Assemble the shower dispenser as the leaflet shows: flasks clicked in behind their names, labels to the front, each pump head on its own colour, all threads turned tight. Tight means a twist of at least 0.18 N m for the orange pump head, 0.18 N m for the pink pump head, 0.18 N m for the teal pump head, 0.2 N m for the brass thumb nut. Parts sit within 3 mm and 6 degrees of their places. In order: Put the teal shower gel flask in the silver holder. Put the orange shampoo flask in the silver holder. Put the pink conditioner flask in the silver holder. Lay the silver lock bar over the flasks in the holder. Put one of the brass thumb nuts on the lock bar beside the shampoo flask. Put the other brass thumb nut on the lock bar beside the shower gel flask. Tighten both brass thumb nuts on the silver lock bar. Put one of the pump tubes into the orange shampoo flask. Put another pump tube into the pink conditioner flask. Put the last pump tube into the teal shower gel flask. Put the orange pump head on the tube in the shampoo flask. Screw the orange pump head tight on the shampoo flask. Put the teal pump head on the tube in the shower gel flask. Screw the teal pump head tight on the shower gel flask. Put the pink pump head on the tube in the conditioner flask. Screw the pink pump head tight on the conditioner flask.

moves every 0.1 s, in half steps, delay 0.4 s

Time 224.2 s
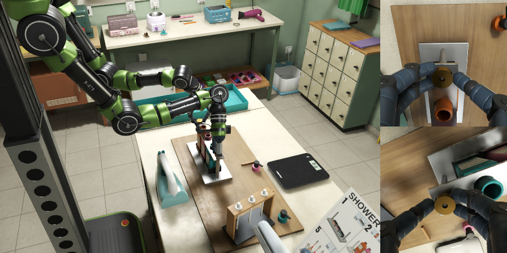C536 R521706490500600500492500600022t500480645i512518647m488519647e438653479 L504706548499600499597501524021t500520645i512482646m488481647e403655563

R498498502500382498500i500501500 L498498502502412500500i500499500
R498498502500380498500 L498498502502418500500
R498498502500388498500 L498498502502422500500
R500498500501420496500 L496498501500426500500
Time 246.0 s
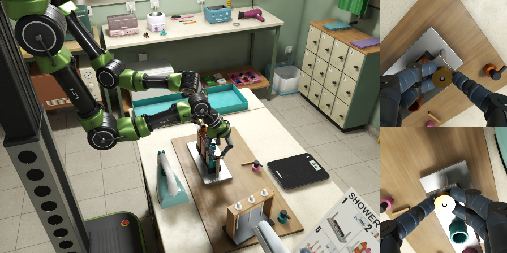C536 R522706491500600500400500500019t500481646i512517647m488517647e420661470 L504706548500600500551500586017t500518646i512484647m488483647e412650557

L498496500500510500500i500524489
L498496500500522500500
Rt500522489i500482492m500481492 L498496500500532500500
L498496500500538498500
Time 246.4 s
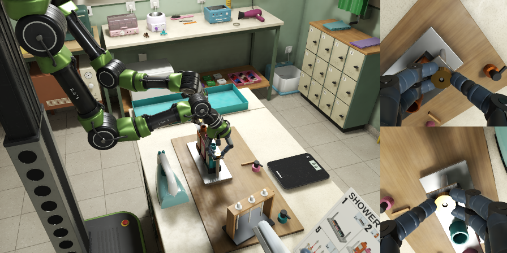C536 R522706491500600500400500500015t500483644i512516646m488515646e420661470 L504706549500600500551500586014t500516644i512485646m488484646e412651557

Rt500523489i500481492 L498496500500540498500
Rt500524488i500480491m500480491 L498496500500542498500
L498496500500538500500
Rt500525488i500479491m500479491 L498496500500530500500
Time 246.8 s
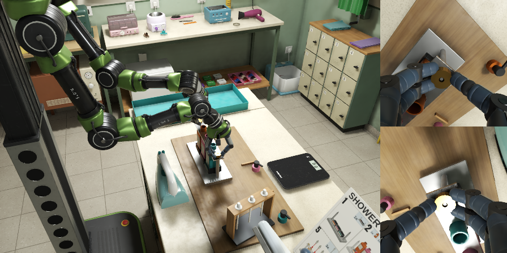C536 R522706491500600500400500500015t500483644i512516646m488515646e420661470 L504706549499600500561501579014t500516644i512485646m488484646e410651558

Rt500525487 L498496500500522500500
Rt500526487i500478490m500479490 L498496500500516498500
Rm500478490 L498496500500516498500
Rt500527486 L498496500500516498500
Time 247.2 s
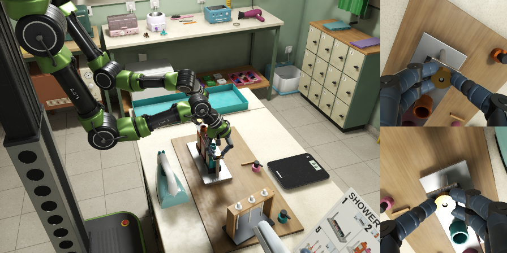C536 R522706491500600500400500500015t500483644i512516646m488515646e420661470 L504706549499600500577501564014t500516644i512485646m488484646e407653560

Ri500477489 L498496500500516500500
Rt500528485m500477489 L498496500500516500500
R498498500i500476489 L498498502500498500500
hold
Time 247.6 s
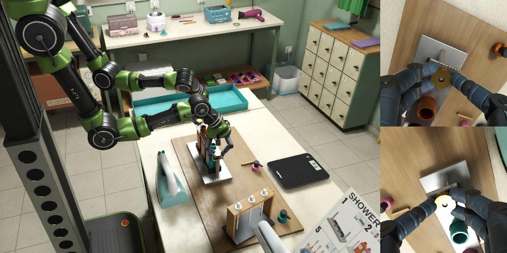C536 R522706491500600500400500500015t500483644i512516646m488515646e420661470 L504706549500600500583500556014t500516644i512485646m488484646e406654560

hold
hold
hold
R496496499
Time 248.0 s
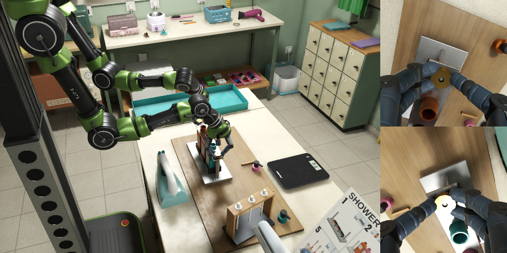C536 R522706491500600500400500500014t500484644i512516646m488514646e420661470 L504706549499600500585501553014t500516644i512485646m488484646e405654561

R496496499500504500500
R497496497500516500500
R497496497500528500500
R496496499500536500500
R496496499500540500500
R496496499500542500500
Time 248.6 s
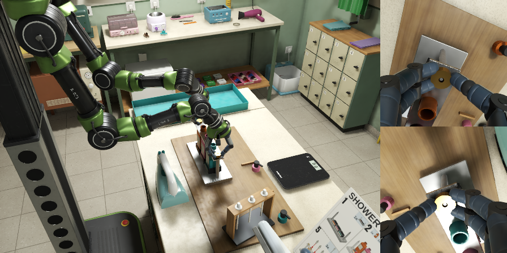C536 R522706491500600500400500501014t500484644i512516646m488514646e420661470 L504706549499600500584501555014t500516644i512485646m488484646e406654560

R496496499498542498500
R496496499498534498500t500529485i500476488m500477489
R496496499498526500500
R496496499500518500500
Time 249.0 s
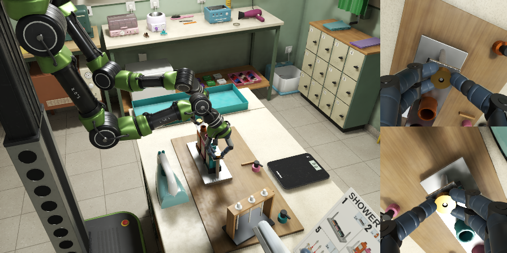C536 R522706491500600500402500518014t500484644i512515646m488514646e421660471 L504706549499600500584501555014t500516644i512485646m488484646e406654560

R496496499500516500500
R496496499500516500500
R496496499500516500500 Lt500473485m500526487
R496496499500516500500
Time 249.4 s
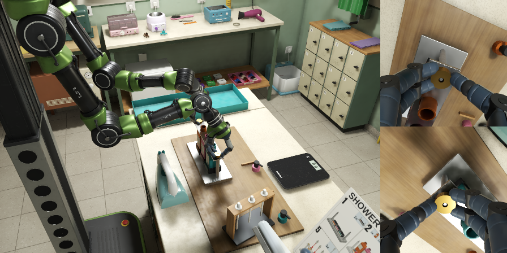C536 R522706491500600500407500538014t500484644i512515646m488514646e422660472 L504706549499600500584501555014t500516644i512485646m488484646e406654560

R498498502500500500500 L498498502500500500500
hold
hold
hold
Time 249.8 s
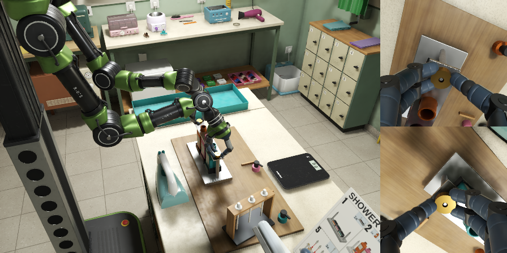C536 R522706491500600500411500545014t500484644i512515646m488514646e423659473 L504706549499600500584501555014t500516644i512485646m488484646e406654560

hold
Rt500525488i500479490m500480491 Lt500476488i500520491m500523490
Rt500511496i500491497m500491497 Lt500490496i500509497m500510497
Rt500499500i500501500m500501500 Lt500501500i500499500m500499500
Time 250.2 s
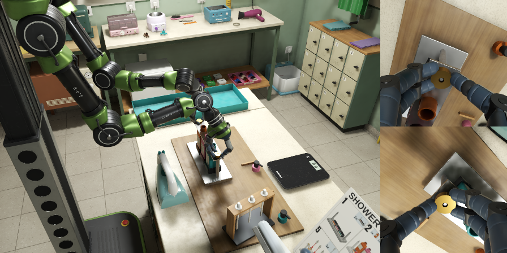C536 R522706491500600500410500544014t500484644i512516646m488514646e424659473 L504706549499600500584501555014t500516644i512485646m488484646e406654560

Rt500498500i500502500m500502500 Lt500502500i500498500m500498500
Rt500497500i500503500m500503500 Lt500503500i500497500m500497500
Rt500497500i500503500m500503500 Lt500503500i500497500m500497500
Rt500492500i500508500m500510500 Lt500508501i500491500m500493500
R496498499i500508500 Li500490500m500493500
Rt500496501i500505500m500506500 Li500493500
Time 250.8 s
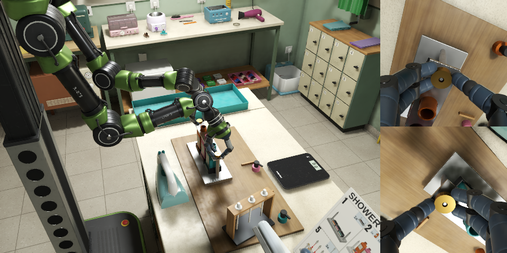C536 R522706491500600500411500545019t500481645i512518647m488517646e424659473 L504706549499600500584501555019t500518645i512483646m488481647e406654560

Rt500499501 Li500498500
R498496500 L496498499t500501500m500499500
R498476500 L496478501
R500448498 L495452503m500501500
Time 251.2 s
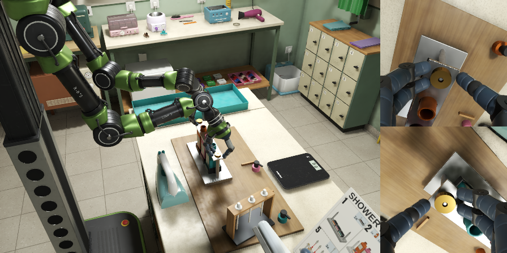C536 R522706491500600500411500545034t500474645i512526647m488525646e424659473 L504706549499600500584501555033t500525645i512474647m488475647e406654560

R515426479500502500500t500499500 L481430522500496500500
R534420452500506500500 L463420547500492500500
R555440422500510500500 L440430572500488500500
R567472403500512500500 L428444590500484500500
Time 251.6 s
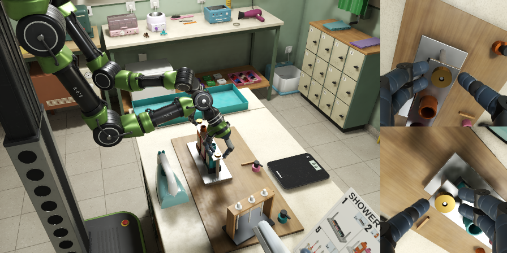C536 R522704490500600500411500545035t500473646i512526647m488526647e424659473 L504705549499600500584501555036t500527645i512474647m488473647e406654560

R576496390500514500500 L421456601500482500500
R579508387498514500500 L419460602500482500500
R582512385498514498500 L419462604502482500500
R580512385498516498500 L419464604502482500500
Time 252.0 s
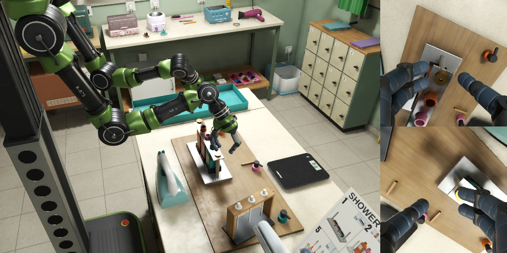C536 R528693482500600500412500548036t500473646i512526647m488526647e429658472 L498693557500600500581500559035t500527645i512474647m488474647e402656563

R580512385498516498500 L419464604502482500500
R579512387498516498500 L417464604500482502500
R570510401498512498500 L417464604500482502500
R555508420500510498500 L419464604500482500500
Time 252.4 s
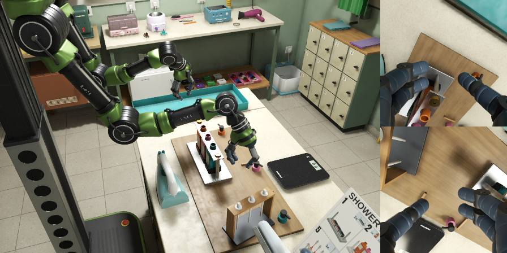C536 R542695463499600500417499555036t500472646i512526647m488526647e440653468 L485686574500600499574500567035t500527645i512474647m488474647e392660568

R534504448 L419464604502482500500
L419464602502482500500
R504498493498502498500 L428468590502484500500
L442474575502488500500
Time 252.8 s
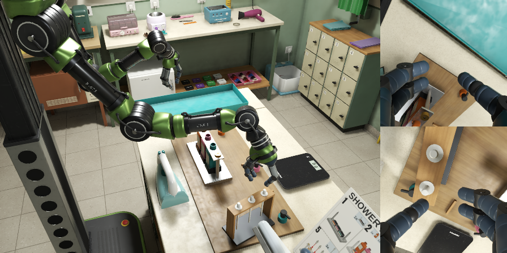C536 R555697444500600500422500562036t500472646i512526647m488526647e454645462 L472680592500600499567500574035t500527645i512474647m488474647e383662572

L462484549502492500500
R498498502
hold
hold
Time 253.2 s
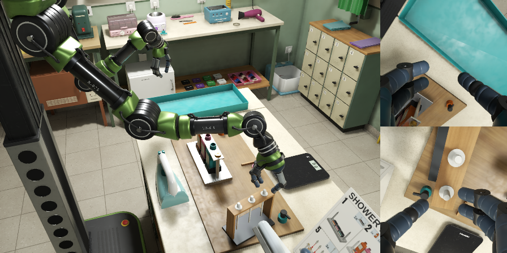C536 R559698439500600500423500564036t500472646i512526647m488526647e458641459 L459674608501600499559500581035t500527645i512474647m488474647e377663574

hold
hold
R498510502t500506500i500495500m500495500 L496498501
R497524503
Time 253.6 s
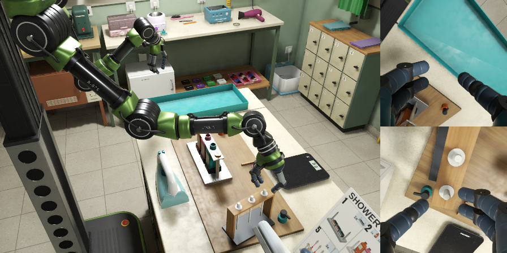C536 R559698439500600500423500564036t500472646i512526647m488526647e458641459 L456673613501600500557500582035t500527645i512474647m488474647e376663574

R497534503500498502500t500506500i500495500m500495500
R498536502t500505500i500495500m500495500
R500524502t500503499i500498499m500498499
Rt500512495i500491497m500491497
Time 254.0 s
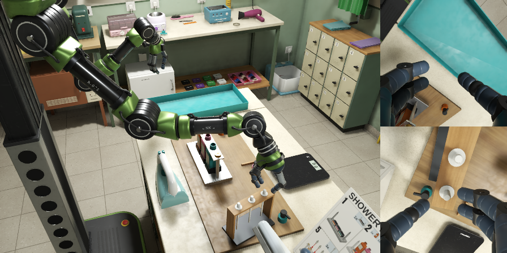C536 R559699439501600500423500564032t500475646i512524647m488524647e458641459 L456673613501600500557499582035t500527645i512474647m488474647e376663574

Rt500504499i500497500m500498500
R496498501t500509497i500493498m500494498
Rt500495503i500502502m500502502
Rt500495502i500502501
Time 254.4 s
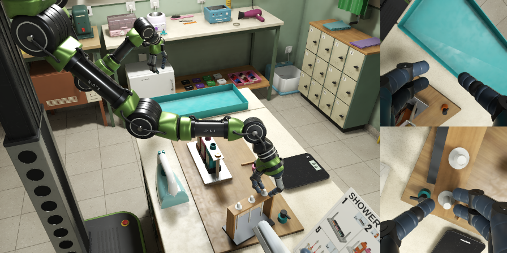C536 R559704440499600500423500563021t500481645i512519646m488519646e459640459 L456673613500600500557499582035t500527645i512474647m488474647e376663574

Rt500500502i500498501m500499501
Rm500496500
Ri500496500m500495500
Rt500504500i500496500m500496500
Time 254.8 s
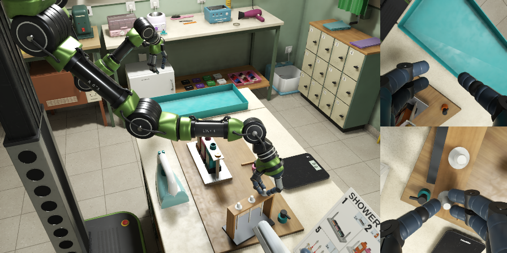C536 R559705440500600500423500563012t500486644i512515646m488515646e459640459 L456673613501600500557499582035t500527645i512474647m488474647e376663574

Rt500504500i500496500m500496500
Rt500504500i500496500m500495500
Rt500504500i500496500
Rt500499500i500495500m500495500
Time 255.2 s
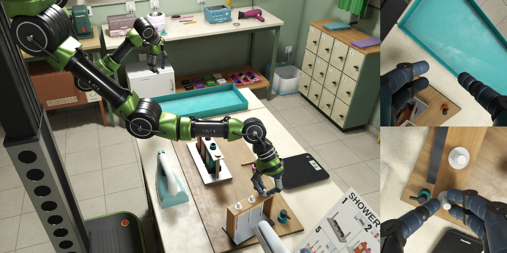C536 R559705440500600500423500563007t500488645i512512646m488512646e459640459 L456673613500600500557499582035t500527645i512474647m488474647e376663574

Rt500501499i500499499m500499499
Rt500503499i500499499m500498499
R498482500t500505499i500499499m500498499
R498456500
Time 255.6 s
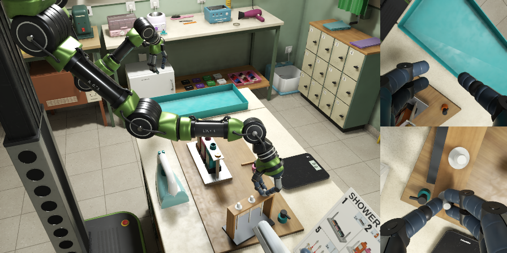C536 R559704440500600500423500563001t500491646i512509647m488509647e459640459 L456673613501600500557499582035t500527645i512474647m488474647e376663574

R498420500
R496390501
R496368501
R496358501
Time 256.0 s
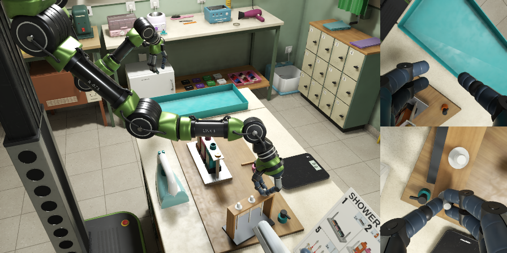C536 R559703440500600500423500563000t500492646i512509647m488508647e459640459 L456673613500600500557499582035t500527645i512474647m488474647e376663574

R496356501
R495356503
R489360514
R480368534500496500500
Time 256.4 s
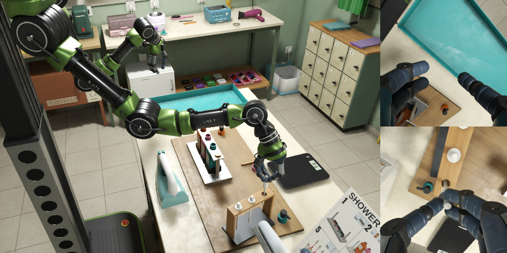C536 R559685440500600500423500563000t500492646i512509647m488508647e459641459 L456673613501600500557499582035t500527645i512474647m488474647e376663574

R463394561500492500500
R448432591500488500500
R438472611500486502500
R433504622500484502500
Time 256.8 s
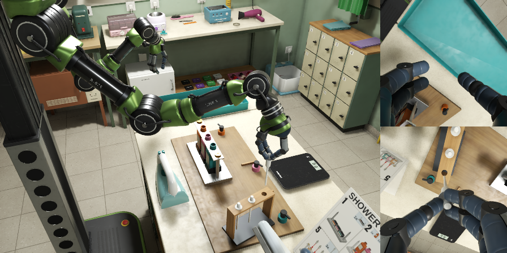C536 R558661441500600500423500563000t500492646i512509647m488508647e463637459 L456673613500600500557499582035t500527645i512474647m488474647e376663574

R431520624500484502500
R431528624502484502500
R433530622502484500500
R431532622502484500500
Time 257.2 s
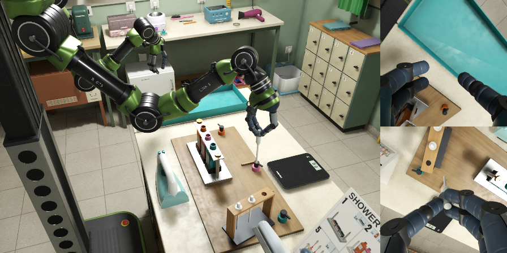C536 R550651456501600499418501558000t500492646i512509647m488508647e462638464 L456673613500600500557499582035t500527645i512474647m488474647e376663574

R431532622500484500500
R431530622500484500500
R433530622500484500500
R433530622502484500500
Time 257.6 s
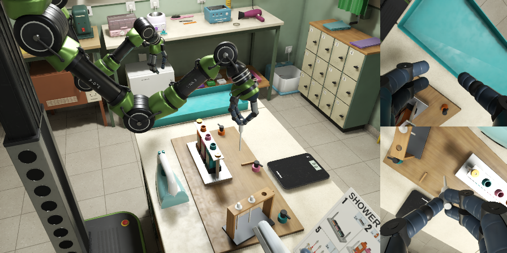C536 R539655477500600500413501550000t500492646i512509647m488508647e453645473 L456673613500600500557499582035t500527645i512474647m488474647e376663574

R431530622502484502500
R431530622502484502500
R431530620500484500500
R433530620500484500500
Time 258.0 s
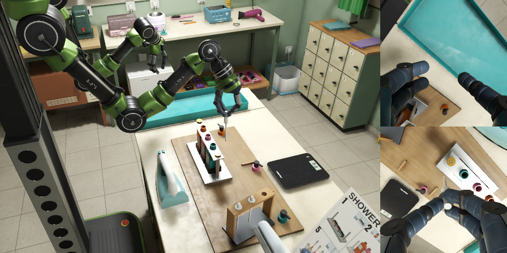C536 R528661498501600499409501542000t500492646i512509647m488508647e443650480 L456673613500600500557499582035t500527645i512474647m488474647e376663574

R438526609500484500500
R448522591502486500500
R463516563
R480508534502496500500
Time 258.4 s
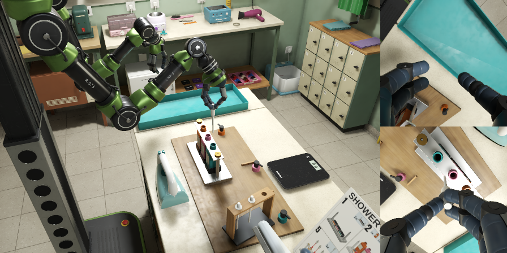C536 R517666519501600499405501533000t500492646i512509647m488508647e436653486 L456673613500600500557499582035t500527645i512474647m488474647e376663574

hold
hold
hold
hold
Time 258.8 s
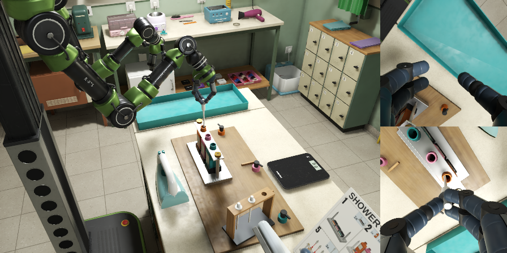C536 R509670534500600499403501526000t500492646i512509647m488508647e431653491 L456673613501600500557499582035t500527645i512474647m488474647e376663574

hold
hold
R499498496
hold
hold
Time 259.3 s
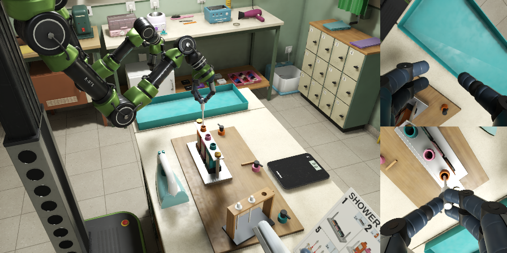C536 R509670534500600500403500526000t500492646i512509647m488508647e431653491 L456673613501600500557499582035t500527645i512474647m488474647e376663574

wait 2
R500520498501500504500
R502544500501498506500
R504576501
R502594500
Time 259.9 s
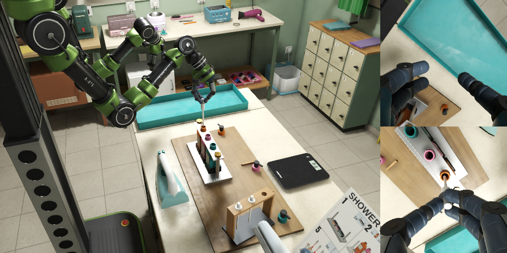C536 R509670534500600500403500526000t500492646i512509647m488508647e431653491 L456673613501600500557499582035t500527645i512474647m488474647e376663574

R498598498502500500500
R497590497
R497576497
R497566497
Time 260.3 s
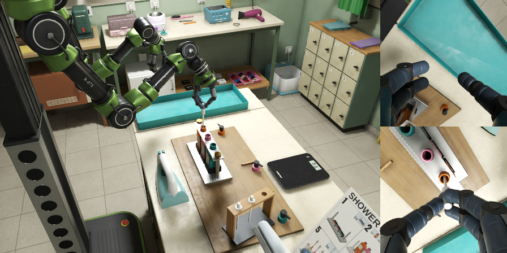C536 R509678535497600500403497525000t500492646i512509647m488508647e430654490 L456673613501600500557499582035t500527645i512474647m488474647e376663574

R498558498
R498550498
R498534498
hold
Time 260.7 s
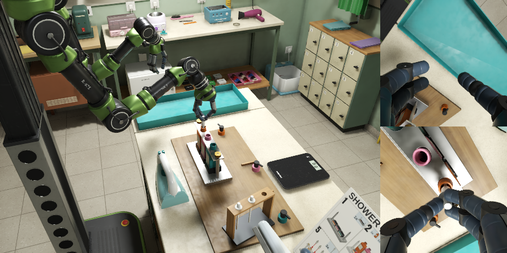C536 R509693534497600500403497525000t500492646i512509647m488508647e427656487 L456673613501600500557499582035t500527645i512474647m488474647e376663574

hold
hold
hold
R498500498
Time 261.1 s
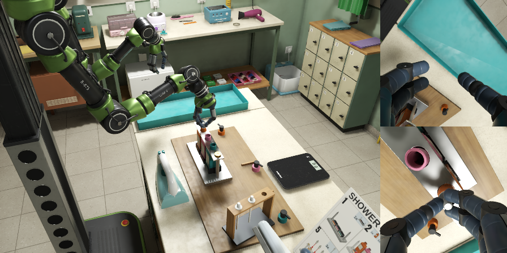C536 R509701534497600501403497525000t500492646i512509646m488508647e426657486 L456673613501600500557499582035t500527645i512474647m488474647e376663574

hold
hold
R498500500
R498498498
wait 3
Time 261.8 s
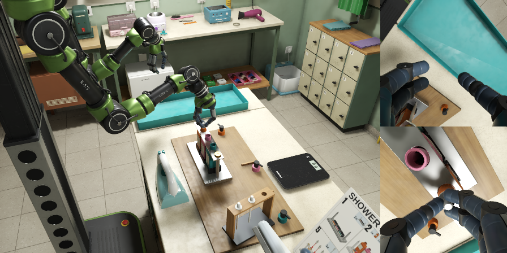C536 R509701534497600501403497525000t500492646i512509646m488508647e426657486 L456673613501600500557499582035t500527645i512474647m488474647e376663574

hold
Rt500500499i500499499m500500499
Rt500495500i500504500m500504500
Rt500490500i500508500m500509500
Rt500490500i500509500m500510500
Ri500508500m500509500
hold
Ri500501500m500501500
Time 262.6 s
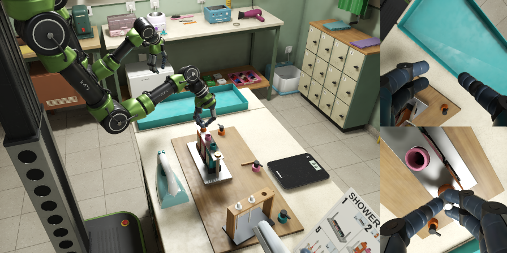C536 R510701534497600501403497525001t500491645i512509646m488508646e426657486 L456673613501600500557499582035t500527645i512474647m488474647e376663574

hold
R498484500
R498462500
R500430490500502500500
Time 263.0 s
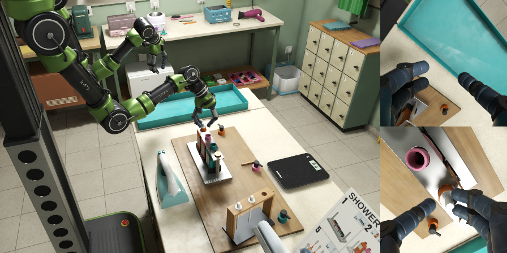C536 R510701534497600501403497525020t500481645i512519646m488519646e426657486 L456673613501600500557499582035t500527645i512474647m488474647e376663574

R505406477500504500500
R516406450500508500500
R529428420500514500500
R536462395498518500500
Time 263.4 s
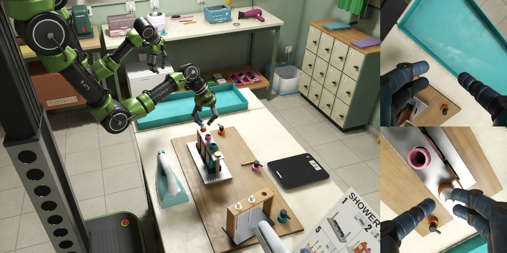C536 R510698534497600501403497525020t500481645i512518646m488518646e426656486 L456673613501600500557499582035t500527645i512474647m488474647e376663574

R542492380498520500500
R543510376498520500500
R543518374498522500500
R543520374498522500500
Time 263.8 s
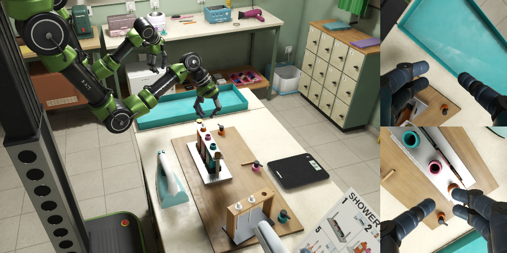C536 R513684525498600501405498530020t500481645i512518646m488518646e428656486 L456673613501600500557500582035t500527645i512474647m488474647e376663574

R543520376498522498500
R543520376498520498500
R543520376498520498500
R545520377498520498500
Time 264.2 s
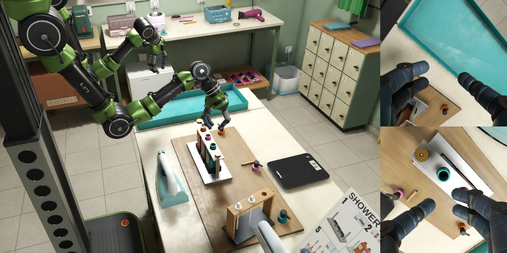C536 R521685505498600501409498542020t500481645i512518646m488518646e430656480 L456673613501600500557499582035t500527645i512474647m488474647e376663574

R545520377498522498500
R545518377498522498500
R543518376498522498500
R543520376498522500500
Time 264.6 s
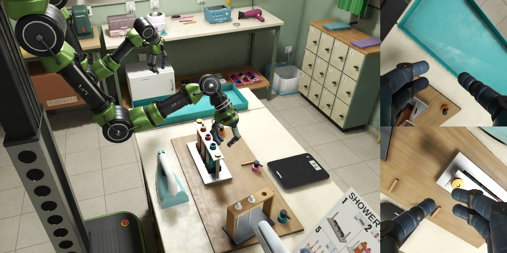C536 R528689484498600501415498552020t500481645i512518646m488518646e432656474 L456673613501600500557499582035t500527645i512474647m488474647e376663574

R543520376498522498500
R543520376498520498500
R542518378498520498500
R537514392498518498500
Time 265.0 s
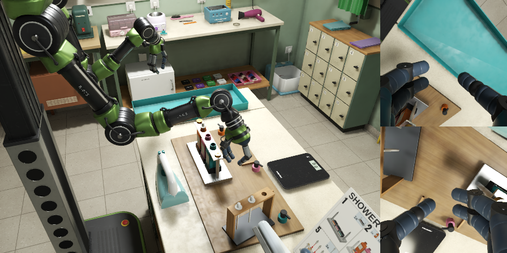C536 R536692463499600501422499563020t500481645i512518646m488518646e437655468 L456673613501600500557499582035t500527645i512474647m488474647e376663574

R531512411498516498500
R518508440
R509504469
R500500490498502500500
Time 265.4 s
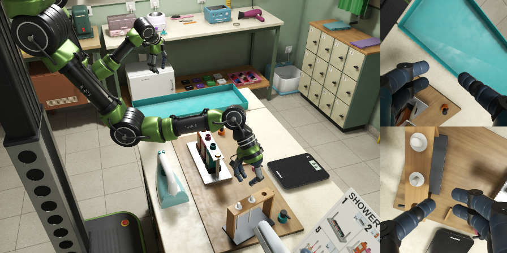C536 R544696442499600500431499572020t500481645i512518646m488518646e445651462 L456673613501600500557499582035t500527645i512474647m488474647e376663574

hold
hold
R498498502
R498500502
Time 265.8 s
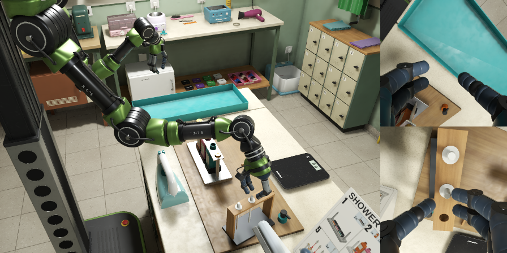C536 R547698432500600500435500576020t500481645i512518646m488518646e450647458 L456673613501600500557499582035t500527645i512474647m488474647e376663574

R498512502t500502500i500499500m500499500
R498526502t500499500i500501500m500501500
R495536503t500502500i500499500m500499500
R495534503502500498500t500500501i500501500m500501500
